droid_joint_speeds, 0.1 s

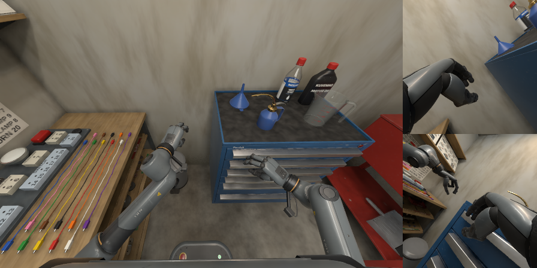R joints -32 18 13 131 102 -53 -73, 419 -208 915, 55 55 -63, 45 45 77, 30, tips 17 24 124, 26 70 125, 6 70 125, -13 40 67. L joints -3 25 -35 121 -33 -34 52, 552 76 971, 67 -18 -72, -69 18 -70, 28, tips 17 -25 124, 26 -69 125, 6 -69 125, -13 -40 67. Torso joints 670. Base. Head -1 47. Camera 129 -1 1426, 69 -1 -73, -1 -100 0

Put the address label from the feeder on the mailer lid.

[-0.03, -0.01, 0.01, 0.03, 0.02, -0.01, -0.02, 0.69, 0.000, 0.000, 0.000, 0.000, 0.000, 0.000, 0.000, 0.000, 0.000, 0.000, 0.000, 0.000, -0.03, 0.00, 0.00, 0.04, -0.02, -0.01, 0.00, 0.71, 0.000, 0.000, 0.000, 0.000, 0.000, 0.000, 0.000, 0.000, 0.000, 0.000, 0.000, 0.000, 0.000, -0.001, 0.000, 0.10, 0.00, 0.00]
